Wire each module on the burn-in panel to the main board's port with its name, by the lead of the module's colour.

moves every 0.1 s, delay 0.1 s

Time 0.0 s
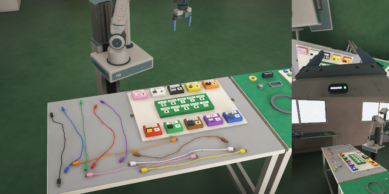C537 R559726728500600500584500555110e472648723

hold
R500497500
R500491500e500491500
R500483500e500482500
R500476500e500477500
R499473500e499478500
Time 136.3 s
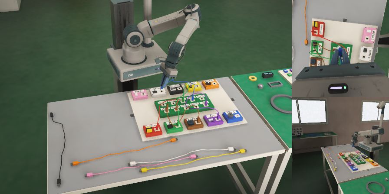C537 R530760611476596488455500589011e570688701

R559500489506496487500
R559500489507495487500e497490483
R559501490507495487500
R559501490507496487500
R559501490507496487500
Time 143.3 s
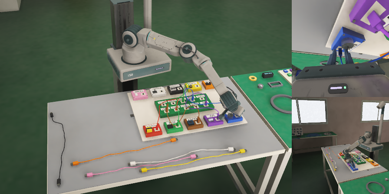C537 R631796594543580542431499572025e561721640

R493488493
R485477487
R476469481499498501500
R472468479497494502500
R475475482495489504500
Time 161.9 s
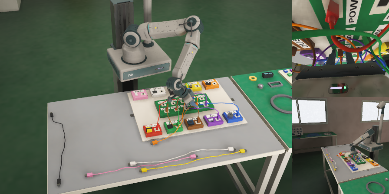C537 R575796615559579516476499597029e569692666

R487482496
R477471490500500501500e492482495
R469465484499500503500e490480495
R469467481498499509500e492481501
R472472480496498515500e497486509
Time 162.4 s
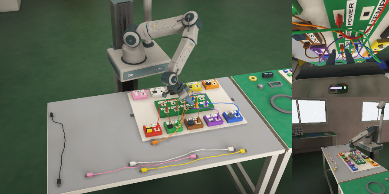C537 R563783609555582514476499597029e565683664

R475477479495497519500e501493513
R477481477495497520500e504501512
R477485474494498519500e505507508
R478487472494498519500e506511504
R479490471494498519500e507515501
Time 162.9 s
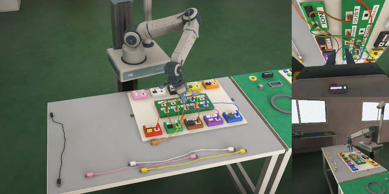C537 R552774598527596508472500596029e566683669

R480492469494498519500e507519497
R480494468494498519500e507523494
R481496468493497519500
R482499467493497519500
R483501467493498519500
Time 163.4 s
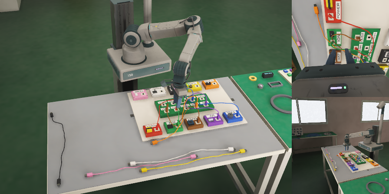C537 R541770580490599497467499594029e569695666

R483502466493498519500
R483503467493498518500
R482506468492497518500
R482509469492497518500
R483512470492497518500
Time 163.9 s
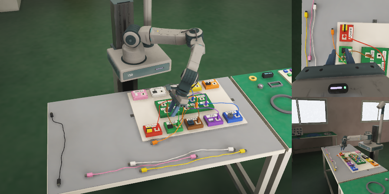C537 R533772565461591485463500593029e571709661

R483515472492498518500
R483521475492498517500
R484526479493498515500
R488525486496498510500
R492521492498499504500e495523496
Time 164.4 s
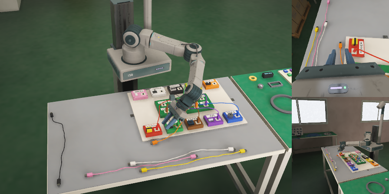C537 R524783552437572473460500592029e568733655

R495513497
hold
hold
hold
hold
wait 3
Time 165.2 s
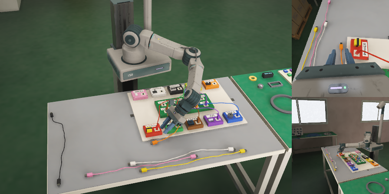C537 R522787551437572472460500591029e568736655

R494506498500501500500
R487514495500502500500
R482521492500503500500
R481524492501503501500
R483528493501503501500
R486529494500503500500
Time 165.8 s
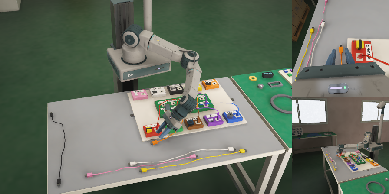C537 R515795548435572475463499593029e563742649

R491522496
R496514498
R500506500500500500500
R500502500
hold
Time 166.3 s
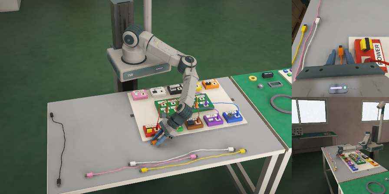C537 R512804547434572476466499594029e561746646

hold
R500500500500500500470
hold
hold
hold
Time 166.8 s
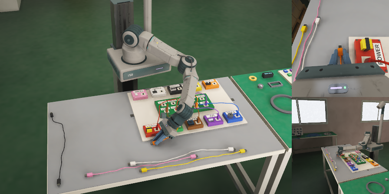C537 R512804547434572476466499594015e561746646

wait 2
R503489501
R508477501500499499500
R514465502501495497500
R517460504502490496500
R519459505503486494500
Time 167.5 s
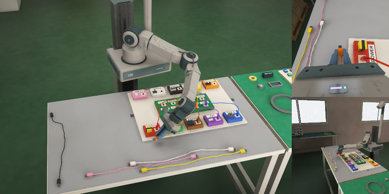C537 R516794547437574474461499592015e564740648

R520463506504483493500
R520467507504482493500e511459518
R521470508505482493500e507460515
R524471510506482494500
R526472511506482494500
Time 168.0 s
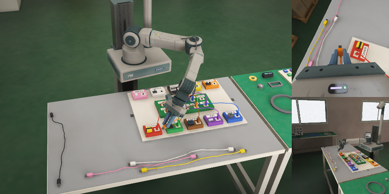C537 R527776551457583464435500576015e570719657

R527475513506482494500
R528478515506482494500
R529481517507483495500
R531484518508483495500
R531487520508482496500
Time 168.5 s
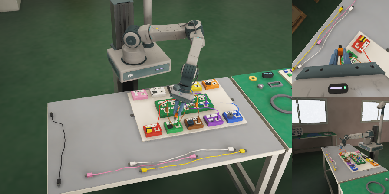C537 R543763559479591464413500549015e569696666

R530490522508482496500e497476514
R530492523508482497500
R531495524508482497500
R530498525509482498500
R529499526509482498500
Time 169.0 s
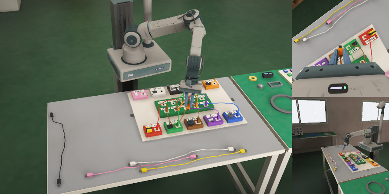C537 R559760571495596473402500519015e567684673

R529499527509482499500
R529500528509483499500
R528500529509482500500
R526501530509482501500e499495510
R525500530508482501500e500497510
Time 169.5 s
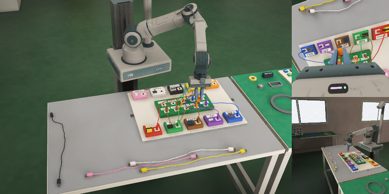C537 R573760586501599488401500486015e566679678

R525500531508482502500
R525500531508482502500
R524500532509483503500
R523500533509483503500
R522500533508482504500
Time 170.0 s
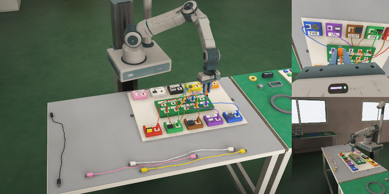C537 R586760602498600503410500456015e566677682

R521500534507482504500
R520501535507482505500
R519500535507482505500
R518500535507482506500
R517500536506482506500e505507514
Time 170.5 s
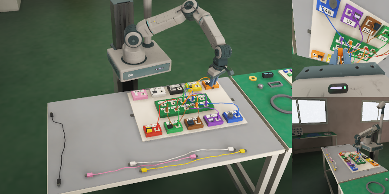C537 R596760618488598513427500432015e566678687

R517501537506483506500
R516501537505482507500
R515501537505482507500
R514502537504482508500
R513503538504482508500
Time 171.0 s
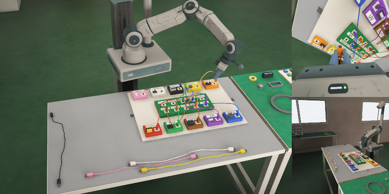C537 R605761639470594515455500411015e568682696

R512505538504483508500
R511508538503483508500
R510511537502482508500
R509514536502482508500
R508517534501482509500
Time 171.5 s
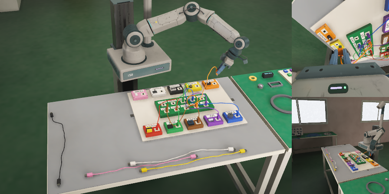C537 R610765657454588508483500402015e570687703

R507521532501483509500
R506526529500482509500
R504531525500483508500
R503534519499484507500
R502535513499487506500
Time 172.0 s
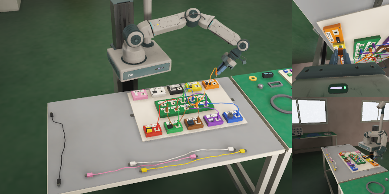C537 R613779673440579490517500401015e573703713

R501531507499492503500
R500523503
R500512501
R500504500500500500500
hold
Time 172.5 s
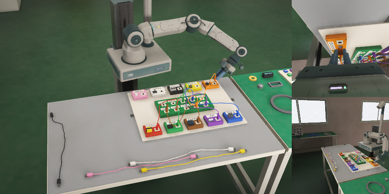C537 R614790675438577485524500403015e574711714

hold
R499504499500500501500
R499509499
R499510499
R499506500
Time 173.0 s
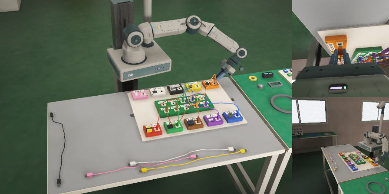C537 R613792674438577485524500403015e574713713

R499505500
R500505500
R500504500
hold
hold
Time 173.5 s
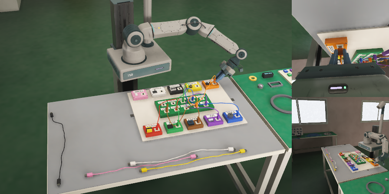C537 R613794674438577485524500403015e574714713

R499508499
R499513499
R499516499
R499517499500500500500
R499515500
hold
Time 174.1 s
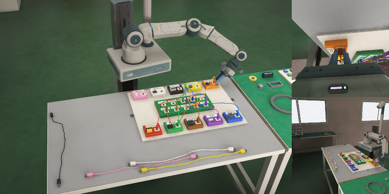C537 R613796674437576485524500403015e575717711

hold
R499507499
R499500499
R499498499
hold
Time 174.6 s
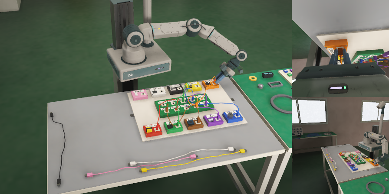C537 R613796674437576485524500403015e574716712

hold
R499500500500500500500
hold
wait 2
R500500500500500500514
hold
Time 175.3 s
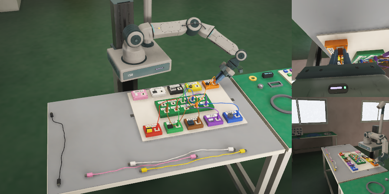C537 R613796674438577485523500403016e574715712

hold
hold
R500499500
R505492500500500501500
R512482501
R520471498500500500500
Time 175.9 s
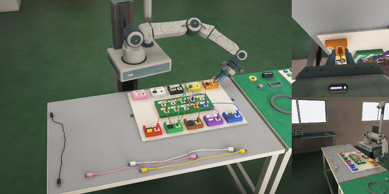C537 R616793675437576485524501403029e575716710

R525462492500500498500
R524459481501501493500
R518463470503502488500
R508471464503502486500
R501481464503501487500
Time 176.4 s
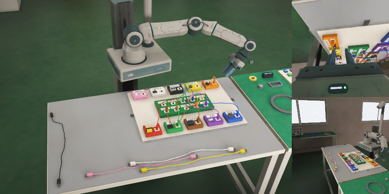C537 R626774664448585489522500402029e575706700

R499491476502501491500
hold
R500500499
hold
hold
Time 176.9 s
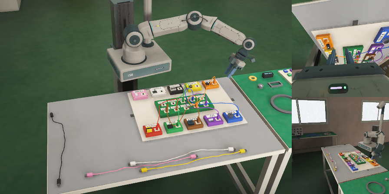C537 R625772658455589491521500402029e574700700

B507500500
B520500500
B532500500
B534500500
B523500500
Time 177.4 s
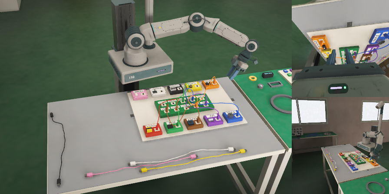C537 R629772648455589491521500402029e578700690

hold
hold
hold
hold
hold
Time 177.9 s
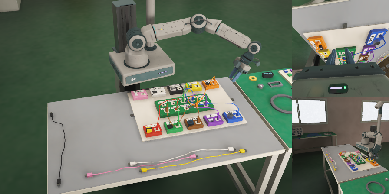C537 R630772646455589491521500402029e579700689

hold
hold
hold
R498498490501500497500
R495496478501501493500
R490495463502502488500
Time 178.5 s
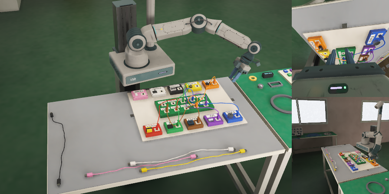C537 R630772645456589491521500402029e579699688

R487496454503502485500
R485497449504501483500
R484498448503501483500
R483498449503502483500
R483499450503502483500
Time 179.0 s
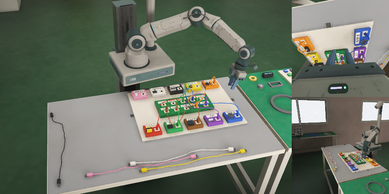C537 R623770620483599497518500402029e573681678

R483499449502502483500
R483499449502502483500
R484499449502502483500
R483499449502502483500
R483499449502502482500
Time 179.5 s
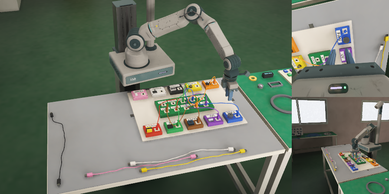C537 R614770594514599502514500401029e565672658

R483499449502502482500e480495453
R483499449502502483500e480500453
R483500449502502483500e478504452
R483501449502502483500
R484504448502502482500
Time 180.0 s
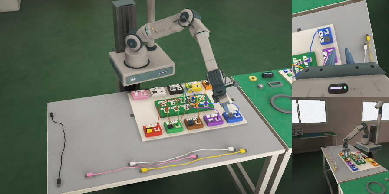C537 R606770567543590505511500401029e554672634

R486509449502501482500
R488514450501502482500
R491522454501502483500
R495529459501502483500
R500536470501501485500
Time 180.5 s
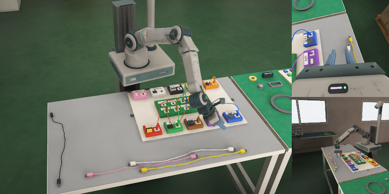C537 R599777542569572505508500400029e541689609

R504538480501501488500
R507532491501501493500
R507523497
R504512500
hold
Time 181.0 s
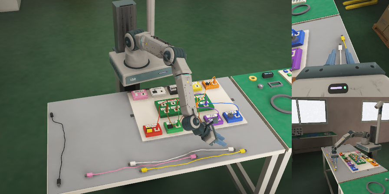C537 R601792534579561505506501400029e537704601

hold
hold
hold
R510505501500501500497
R520511502
R526521503500502500500
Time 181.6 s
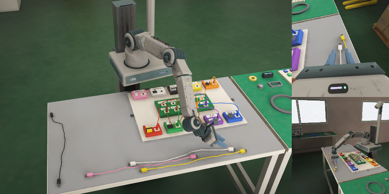C537 R604794535579561505505501400026e539708602

R524526502
R515523502
R506515501500501499500
R501507500
hold
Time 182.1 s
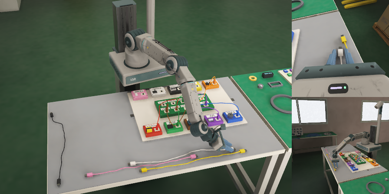C537 R612804536579561503503501400026e540718602

hold
R500499500500500500474
hold
hold
hold
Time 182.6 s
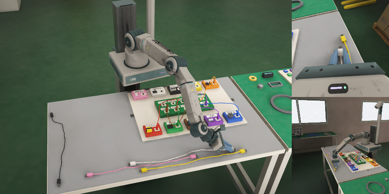C537 R612804536579561503503501400015e540718602

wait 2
R499489501
R499476502500500501500
R497461504500499506500
R495455507500498511500
R493453512499498515500
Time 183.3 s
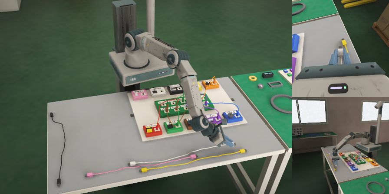C537 R611791537574567504504501400015e543704606

R490457516499498518500
R486461521499498519500
R483466526499497520500
R480472531499497520500
R478477534499497520500
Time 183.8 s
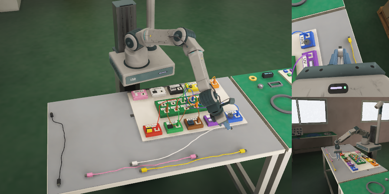C537 R604772548549587504508500400015e551682622

R475484537498497520500
R474489538498497520500
R474494539498498520500e517484543
R474498539498498520500e517489544
R473500540498497520500
